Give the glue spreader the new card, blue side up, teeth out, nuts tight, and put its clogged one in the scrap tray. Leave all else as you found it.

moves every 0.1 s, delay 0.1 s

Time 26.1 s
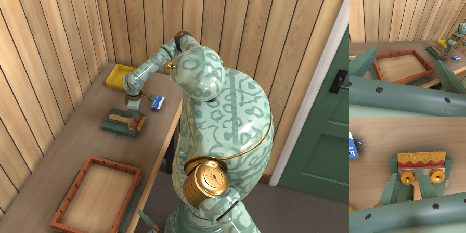C549 R460810517500600500461500408033e514735562 L466755360437515576576497564110e573736311

R501500500501556500500
R501500500500556500500
R500500500500556501500
R500499500500552501500
R500499500500533500500
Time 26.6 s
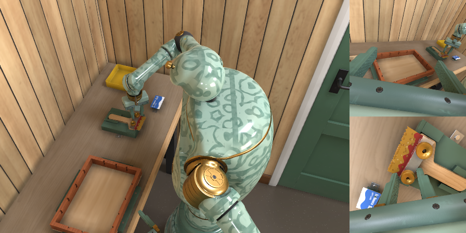C549 R460810517500600500403500475033e514735562 L466755360437515576576497564110e573736311

hold
hold
R500500500500500500466
hold
hold
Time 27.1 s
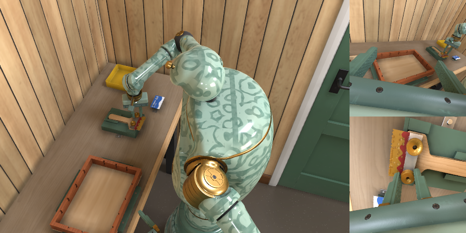C549 R460810518500600500401500486023e514735562 L466755360437515576576497564110e573736311

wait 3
R500500500500476500500
R500500500500453500500
R501500500500445500500
R501500500500445500500
R500500500500444500500
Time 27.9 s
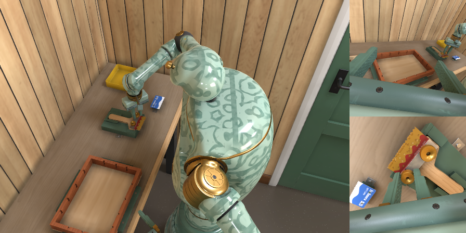C549 R460809518500600500438500422023e514735562 L466755360437515576576497564110e573736311

R500500500500444499500
R500500500500445499500
R500500500500445499500
R500500500500444500500
R500500500499444500500
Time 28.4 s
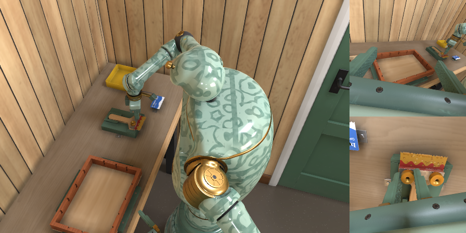C549 R460809517500600500536500407023e514735562 L466755360437515576576497564110e573736311

R500500500500444499500
R500500500500444499500
R500500500500444499500 L500500500
R500500500499444500500
R500500500499444500500
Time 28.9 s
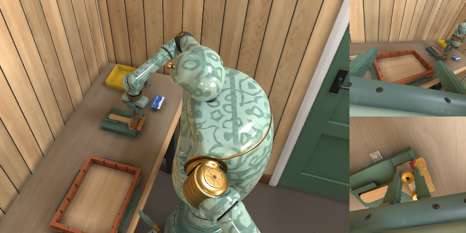C549 R460809517500600500599500484023e514736562 L466755360437515576576497564110e573736311

R500500500500444499500
R500500500500444499500
R500500500500445500500
R500500500500444500500
R500499500500444500500
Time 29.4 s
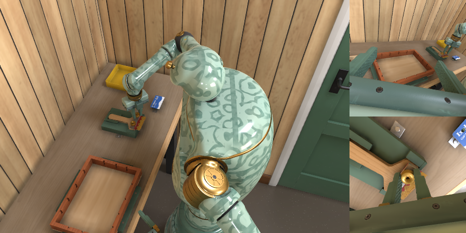C549 R460809517500600500563500578023e514736562 L466755360437515576576497564110e573736311

R500499500500444500500
R500500500500444500500
R500500500500445500500
R500499500500445499500
R500499500500444499500
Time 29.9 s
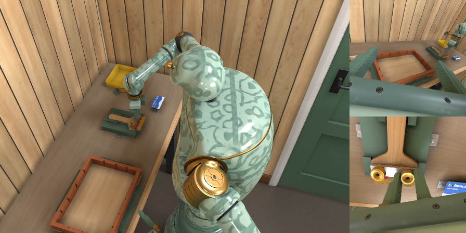C549 R460809518500600500465500594023e514736562 L466755360437515576576497564110e573736311

R500500500500448500511
R501500500499468500500
R501500500500488500500
R500500500500498500500
hold
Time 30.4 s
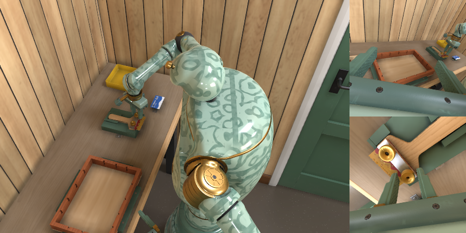C549 R460809517500600500424499565034e514736562 L466755360437515576576497564110e573736311

hold
hold
R500499500500523500500
R500499500500546500500
R500500500500555500500
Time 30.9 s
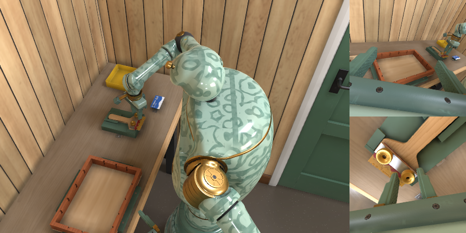C549 R460809517500600500449500586034e514736562 L466755360437515576576497564110e573736311

R501500500500556500500
R501500500500556500500
R500500500500556500500
R500500500501556500500
R500499500501556500500
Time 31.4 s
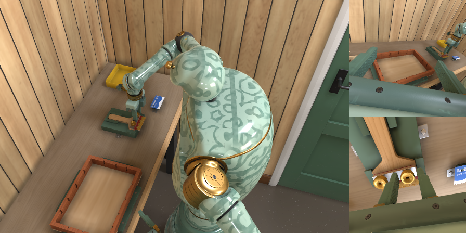C549 R460809518500600500549500587034e514736562 L466755360437515576576497564110e573736311

R500499500500556500500
R500500500500556500500
R500500500500556500500
R500500500500556500500
R501500500500555500500
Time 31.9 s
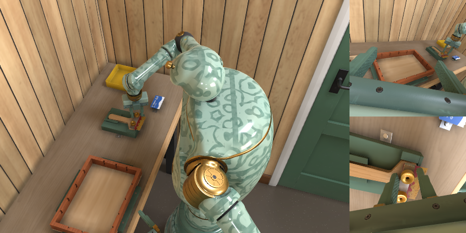C549 R460809518500600500600500491034e514736562 L466755360437515576576497564110e573736311

R501500500501556500500
R500499500501556500500
R500499500500555500500
R500500500500556501500
R500500500500556500500
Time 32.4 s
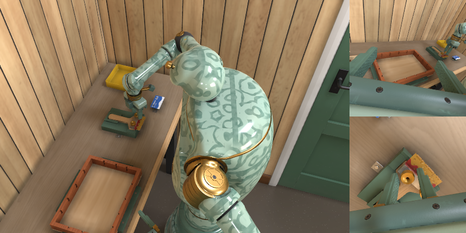C549 R460809518500600500542500409034e514736562 L466755360437515576576497564110e573736311

R500500500500555500500
R500499500500556500500
R500499499500556500500
R500500500500555500500
R501500500500555500500
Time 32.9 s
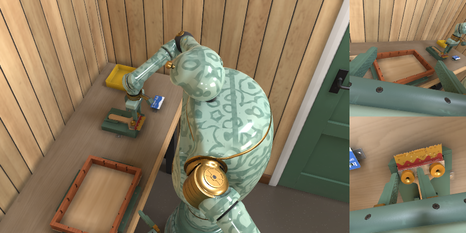C549 R460809518500600500443500418034e514736562 L466755360437515576576497564110e573736311

R501500500501556500500
R500500500501556500500
R500500500500552501500
R500499500500532501500
R500499500500511500500
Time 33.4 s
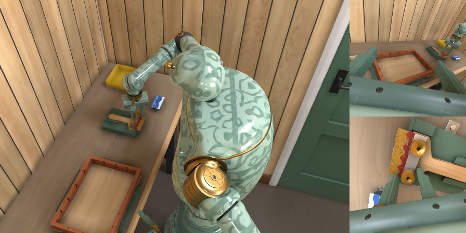C549 R460809518500600500401500485034e514736562 L466755360437515576576497564110e573736311

R500500500500502500500
R500500500500500500466
hold
hold
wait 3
R500499500500477500500
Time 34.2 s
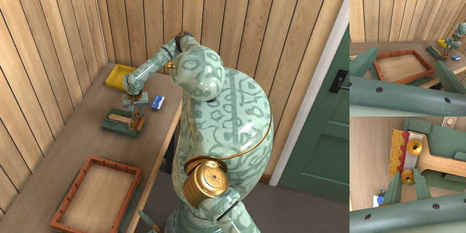C549 R460809518500600500401500485023e514736562 L466755360437515576576497564110e573736311

R500499500500454500500
R500499499500445500500
R500499499500444500500
R500499500500444500500
R500499500499444500500
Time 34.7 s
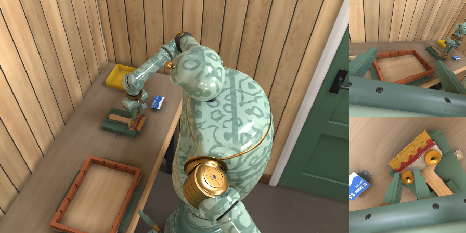C549 R460809517500600500447500416023e514736562 L466755360437515576576497564110e573736311

R500499500499445499500e499496501
R501500500500444499500
R501500500500444500500
R500500500500445500500
R500499500500445500500
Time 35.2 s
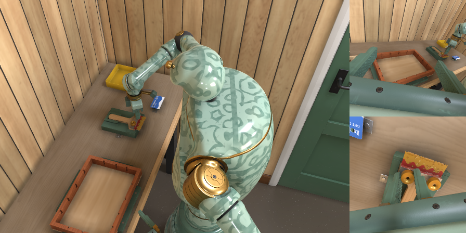C549 R460809517500600500546500411023e514735562 L466755360437515576576497564110e573736312

R500499500500444500500
R500499500500445499500
R500499500500444499500
R500500500499444499500
R500500500499444500500
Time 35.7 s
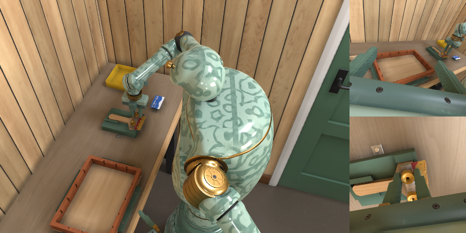C549 R460809518500600500600500495023e514735562 L466755360437515576576497564110e573736311

R500500500500444500500
R500499500500444500500
R500499500500445500500
R500499500500445500500
R501499499500444500500
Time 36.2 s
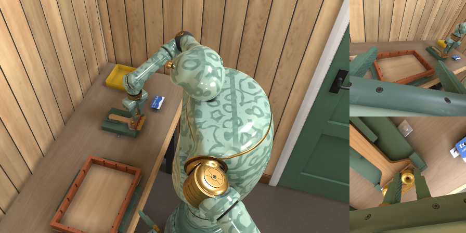C549 R460809518500600500555500584023e514735562 L466755360437515576576497564110e573736311

R501500499500444500500
R500500500500444500500
R500499500500444500500
R500499500500444500500
R500499500500449499511
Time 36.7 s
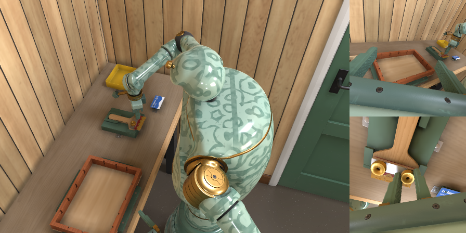C549 R460809517500600500446500584023e514735562 L466755360437515576576497564110e573736311

R500499500500467500500
hold
hold
hold
hold
R500500500500523500500
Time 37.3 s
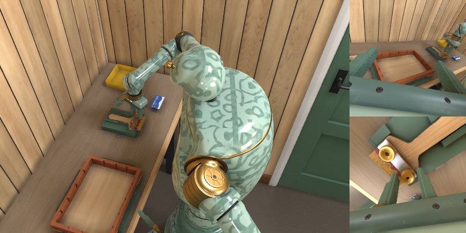C549 R460809517500600500424500565034e514735562 L466755360437515576576497564110e573736311

R500500500500546500500
R500500500500555500500
R500500500500556500500
R501500500500556500500
R501500500500555500500
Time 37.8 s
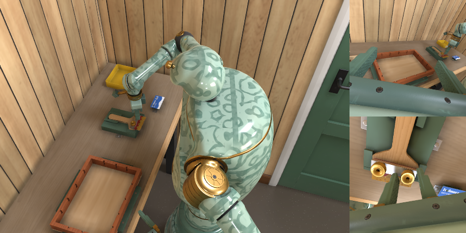C549 R460809517500600500499500600034e514736562 L466755360437515576576497564110e573736311

R500499500500556500500
R500499500500556500500
R500500500501555500500
R500500500501555500500
R500500500500556500500
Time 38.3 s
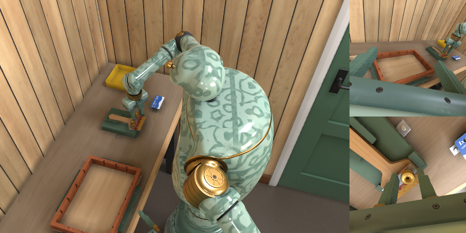C549 R460809517500600500591500542034e514736562 L466755360437515576576497564110e573736311

R500500500500556500500
R500500500500556500500
R500499500500556500500
R501499500501556500500
R501500500501556500500
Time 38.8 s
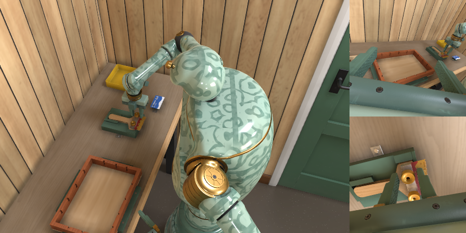C549 R460809518500600500587500451034e514735562 L466755360437515576576497564110e573736311

R500500500500555500500
R500500500500555500500
R500499500500556501500
R500499500500556501500
R500500500500556500500
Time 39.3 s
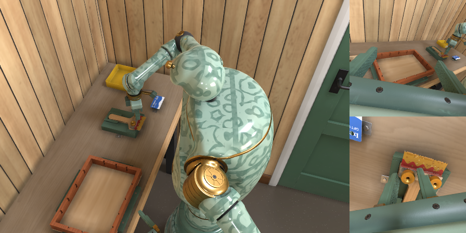C549 R460809518500600500502500400034e514735562 L466755360437515576576497564110e573736312

R500500500500556500500
R500500500500555500500
R500500500500555500500
R500500500500556500500
R500499500500552500500
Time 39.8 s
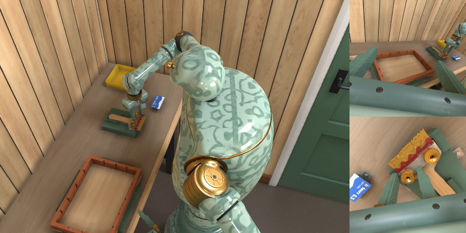C549 R460809518500600500410500457034e514735562 L466755360437515576576497564110e573736311

R500499500500533500500
hold
hold
R501500500500500500466
hold
